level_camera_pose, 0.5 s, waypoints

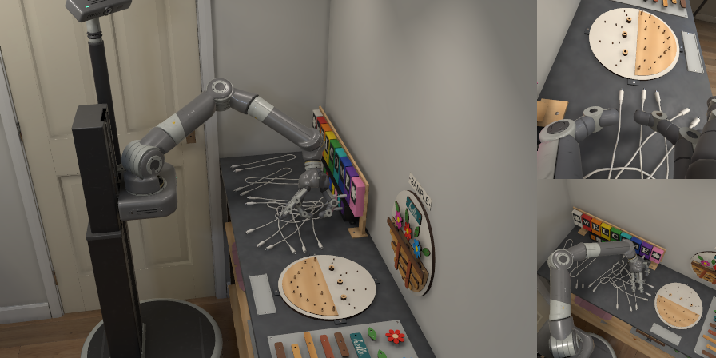R 165 1200 1775, 4 79 -61, -97 -11 -21, 21, tips 0 -23 158, 30 125 156, 0 21 161, -30 123 158. Base. Camera 2144, 0 50 86, 100 1 0
R541800694504579439403489479021t500500500i500500500m500500500r500500500 B500500500

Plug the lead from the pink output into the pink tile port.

R543810691502579439402489482021t500499500r500502499
